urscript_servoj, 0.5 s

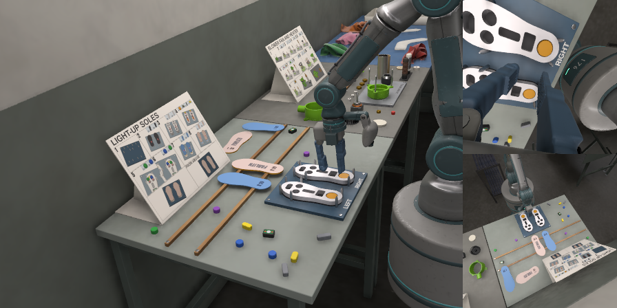R joints -11 6 137 -1 44 -94, 338 55 886, -11 -3 -99, -96 -27 11, 38. Torso joints 79. Base. Camera -283 1122 1594, 63 -62 -46, -73 -67 -10
servoj([-0.1895, 0.0964, 2.3864, -0.0200, 0.7689, -1.6381])
rq_move(147)
set_torso([0.079])
set_base([0.000, 0.000, 0.0000])

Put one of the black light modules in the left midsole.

servoj([-0.5632, 0.2293, 2.1939, 0.0346, 0.8207, -1.4078])
set_base([0.000, 0.000, -0.0001])
